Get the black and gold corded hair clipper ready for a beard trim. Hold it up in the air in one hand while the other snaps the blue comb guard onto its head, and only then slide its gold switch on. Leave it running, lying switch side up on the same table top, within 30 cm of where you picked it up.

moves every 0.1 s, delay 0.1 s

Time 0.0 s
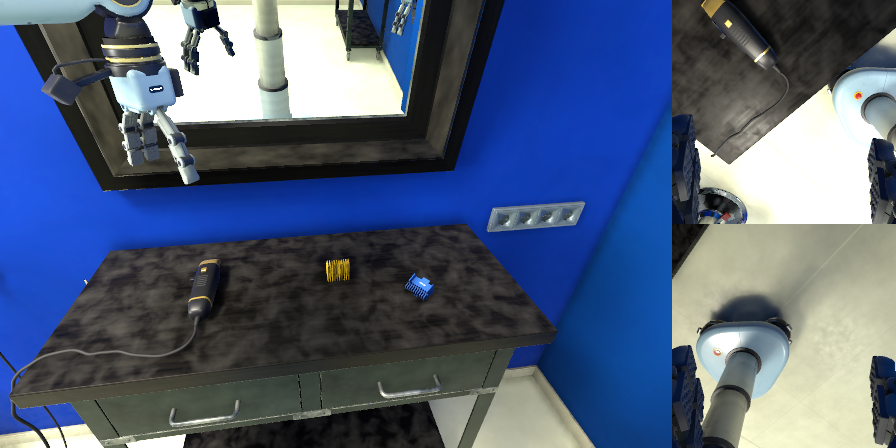C533 R614576279500600500579500439104e568546219 L435552369499600500579500439104e381495311

hold
R500502500 L500501500
R500506500e500506500 L500506500e500506500
R500513500e500513500 L500512499e499511500
R500518500e500520500 L500518499e499517500
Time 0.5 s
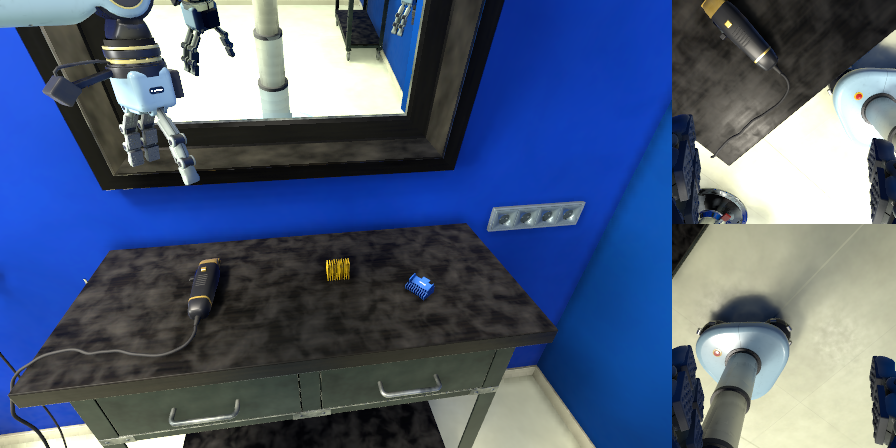C533 R614576279500600500579500439104e568546220 L435552369500600500579500439104e381495311

R500523500e500523500 L500522500e500522500
R500527500e499525499 L500527500e501528499
R500529499e499525498 L500529500e501529499
R500525499e499524499 L500526499e501525500
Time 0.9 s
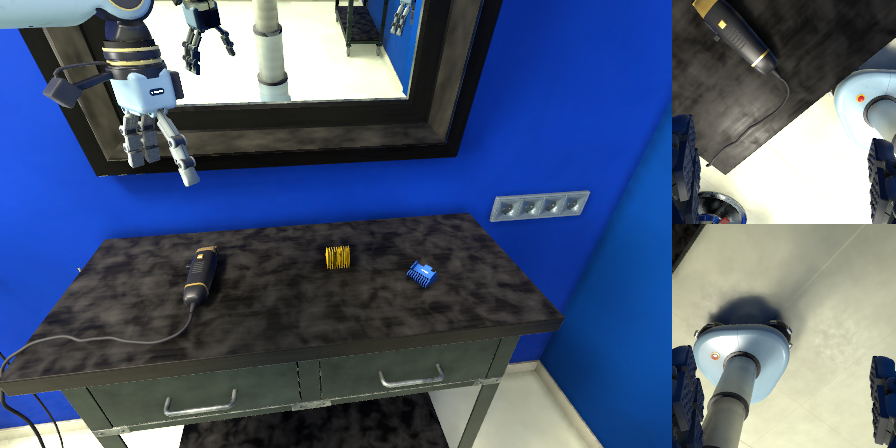C533 R614577279500600500579500439104e567546219 L435553369499600500579500439104e381497311

R500523500e500523499 L500522499e500522500
R500522500e500522500 L500521499e500521500
R500521500e500522500 L500520500e500520500
R500521500e500522500 L500521500e500520500
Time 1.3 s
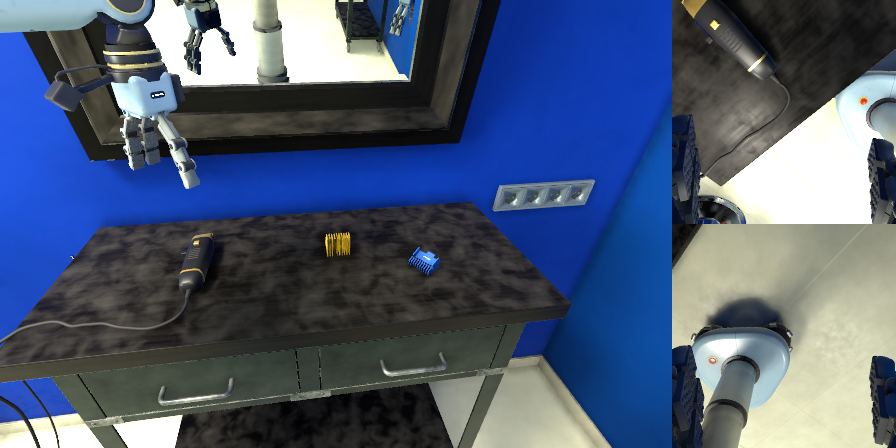C533 R614578279500600500579500439104e567546219 L435553369499600500579500439104e381496311

R500521500e500522500 L500521500e500520500
R500522499e499523499 L500522499e500521500
R500522499e500523499 L500521499e499520500
R500523499e500523500 L500522499e499520500
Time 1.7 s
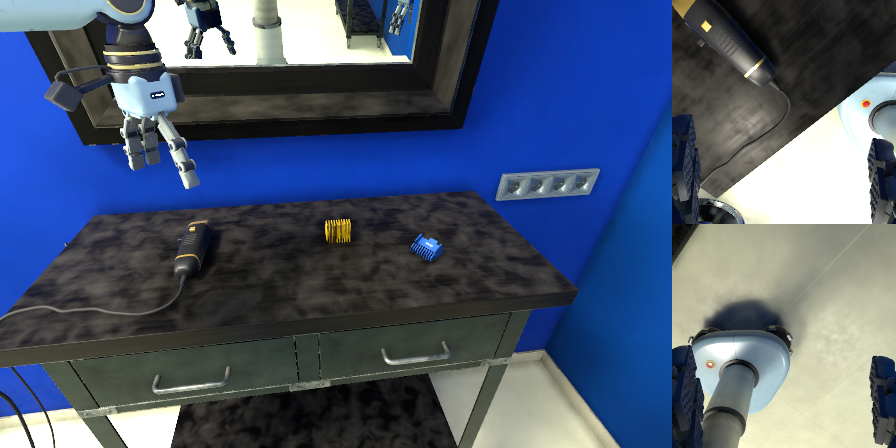C533 R614578279500600500579500439104e567547219 L435553369499600500579500439104e381496311

R499523500e500523500 L500522500e499519501
R499523499e500523500 L500522500e499519501
R499523499e500523500 L500520500e499517501
R500522499e501522500 L500519500e499514501
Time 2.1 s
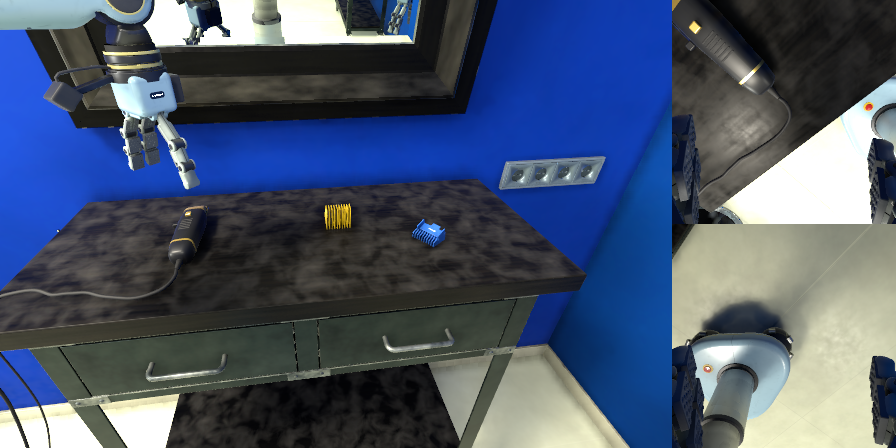C533 R614578279500600500579500439104e567547219 L435553369499600500579500439104e380494311

R500517499e501521502 L500515500e498509502
R500510500e502515502 L500510499e498504502
R500504500
hold
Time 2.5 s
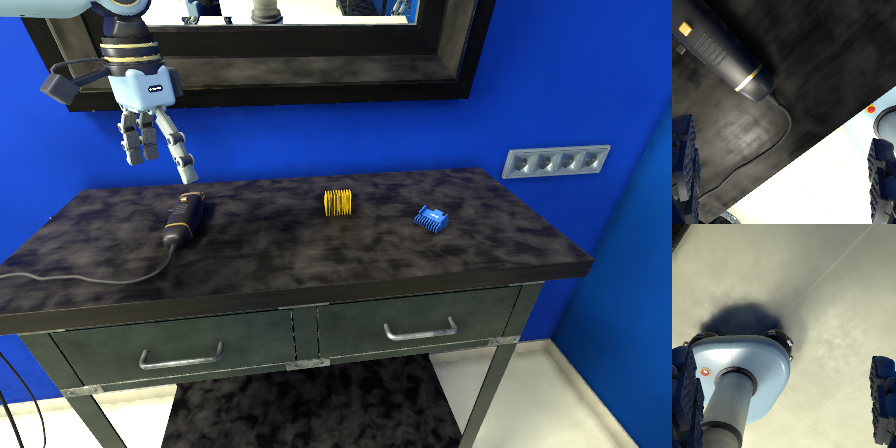C533 R614577279500600500579500439104e567547219 L435551369499600500579501439104e380490311

L499499500
R499501499499500501500
L500500500
R500500500 L499502501500498500473
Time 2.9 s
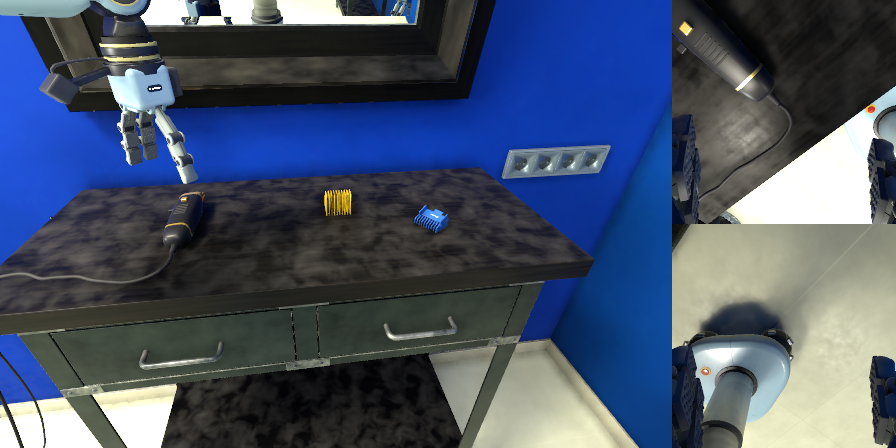C533 R613577279500600500579500439104e567547219 L434551369499600500579500439104e380490311

L497507506500493500500
L494515513500485500500
L490527523500474500500
L487535530500465500500
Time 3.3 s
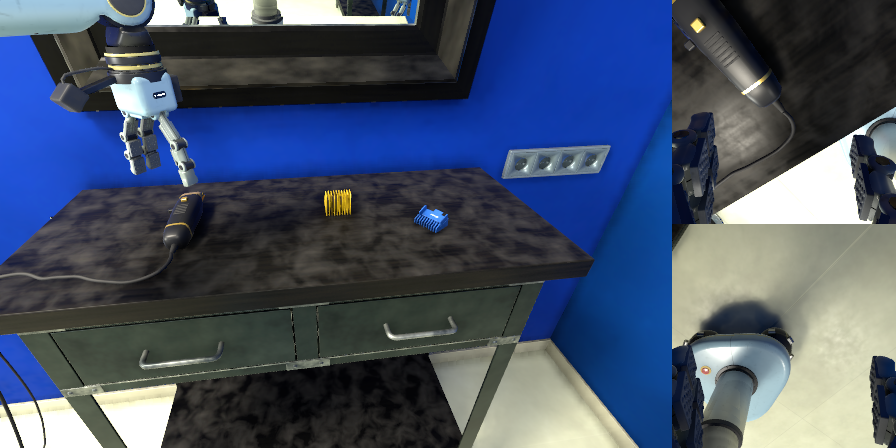C533 R614577279500600500579500439104e568546219 L432557374500600500590500457077e384503311

L485540533501460500500
L486537531501462501500
L489528524501471501500
L493518515501482501500
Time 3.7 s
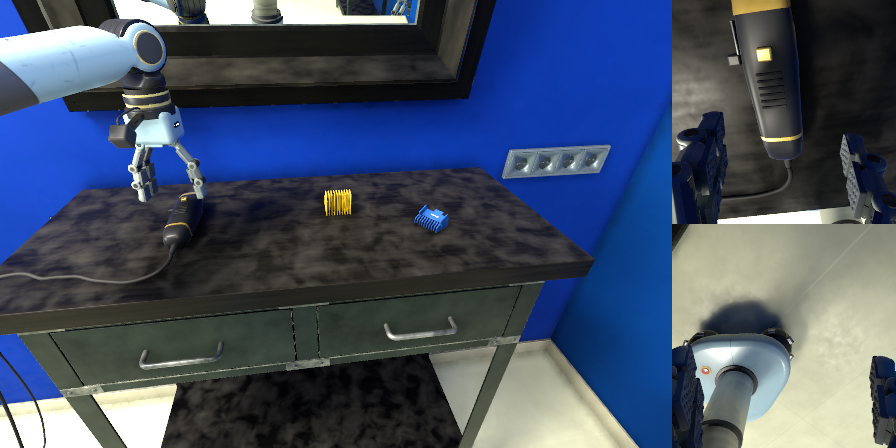C533 R614577279500600500579500439104e568546219 L427571386501600498600499505077e396519313

L496508507502491501500
hold
hold
L500500500
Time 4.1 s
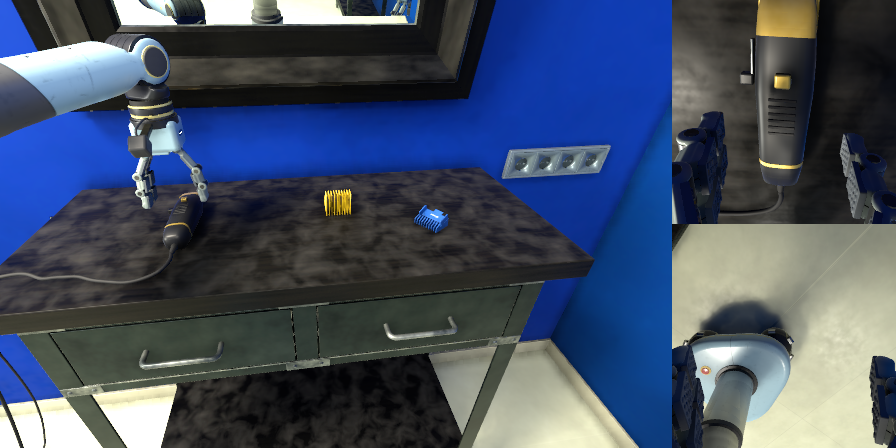C533 R614577279500600500579500439104e568546219 L426573388500600500599500513077e398520313

L500503500
L500510500
L499518499
L499525499
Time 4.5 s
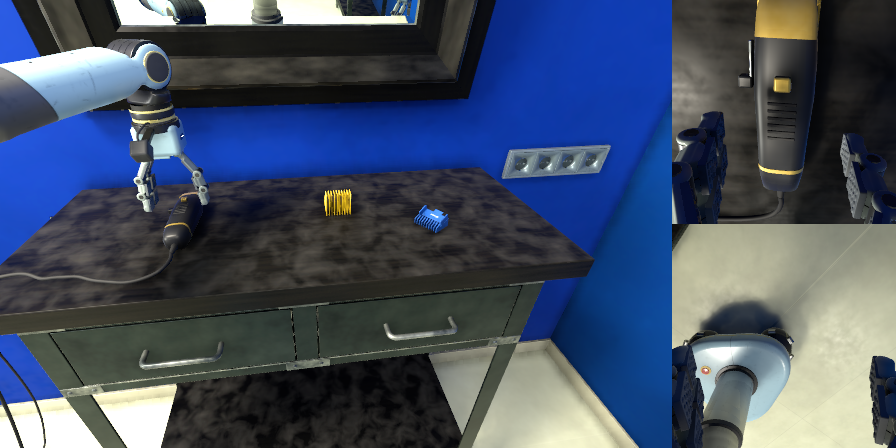C533 R614577279500600500579500439104e568546219 L426577388500600500599500513077e399522313

L499528499
L500525499
L500518500
L500509500
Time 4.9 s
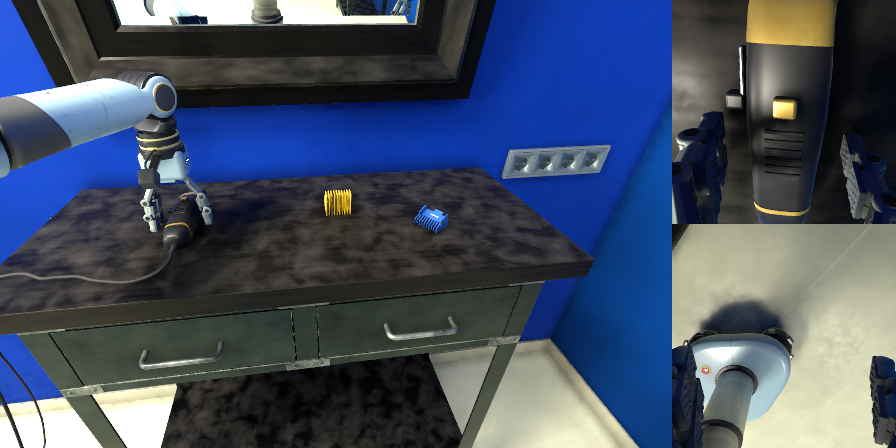C533 R614577279500600500579500439104e568546219 L426587388500600500599500513077e402526311

hold
hold
L500499499500501500460
L500499500500501500460
